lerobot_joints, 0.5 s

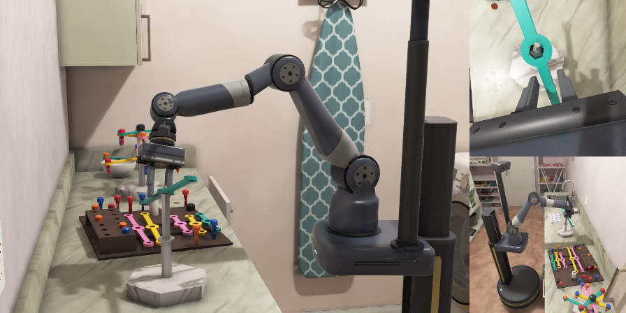R joints -17 43 57 28 72 74, 593 269 237, 3 47 -88, 90 38 23, 32. Torso joints 594. Base. Camera 401 1820 633, 0 -98 -19, -100 0 0
{"j1.pos": -17.2, "j2.pos": 42.7, "j3.pos": 57.2, "j4.pos": 27.7, "j5.pos": 71.7, "j6.pos": 74.3, "grip.pos": 29, "t1.pos": 593.9, "forward.pos": 0.0, "left.pos": 0.0, "turn_left.pos": 0.0}

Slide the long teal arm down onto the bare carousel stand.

{"j1.pos": -17.2, "j2.pos": 42.7, "j3.pos": 57.2, "j4.pos": 27.6, "j5.pos": 71.9, "j6.pos": 74.4, "grip.pos": 0, "t1.pos": 593.9, "forward.pos": -0.1, "left.pos": 0.0, "turn_left.pos": 0.0}
